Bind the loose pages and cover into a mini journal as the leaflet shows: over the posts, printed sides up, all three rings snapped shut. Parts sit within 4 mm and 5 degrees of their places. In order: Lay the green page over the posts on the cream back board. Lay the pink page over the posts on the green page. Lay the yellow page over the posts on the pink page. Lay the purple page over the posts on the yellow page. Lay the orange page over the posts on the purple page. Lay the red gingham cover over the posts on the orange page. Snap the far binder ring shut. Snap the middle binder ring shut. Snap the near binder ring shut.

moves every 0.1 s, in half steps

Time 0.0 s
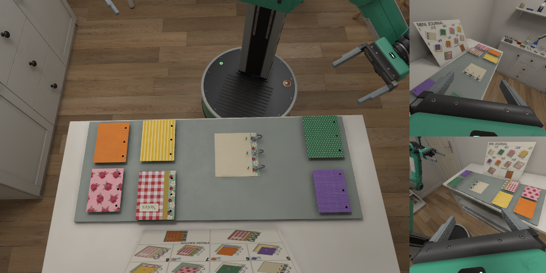C567 R442656426554554435424498435110e406699519 L584664355413537468464497593110e670716416

R500498502 L500498502
B500498504
B502492513
B504484525
B506475538
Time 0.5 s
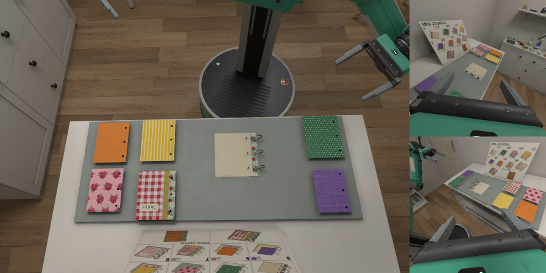C567 R441656421557554438427498431110e402698514 L587664357415537464459496591110e669716421

B508468549
B511462559
R498500502 B512458567
B513455573
B514453576
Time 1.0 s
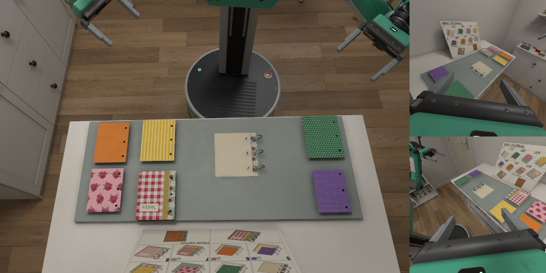C567 R437656397570554453446498416110e378698481 L594664371426537444439497579110e660716450

B514451578
B514452577
B513454573
B512457567
B510463559
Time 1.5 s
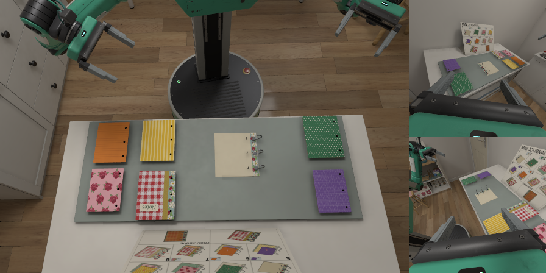C567 R440656371580554474470498405110e361698435 L598664387444537426420497560110e641716482

B509469551
L505500503 B507476539
B504483527
B502491514
hold
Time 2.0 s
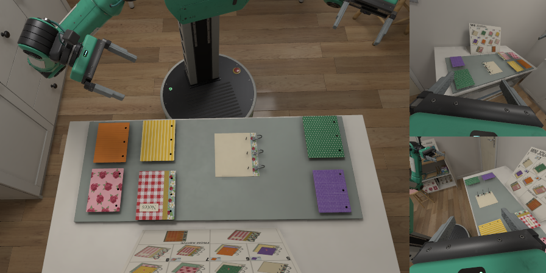C567 R444656360582554483481498402110e358698412 L599664394452537421414497551110e629716495

hold
hold
hold
hold
hold
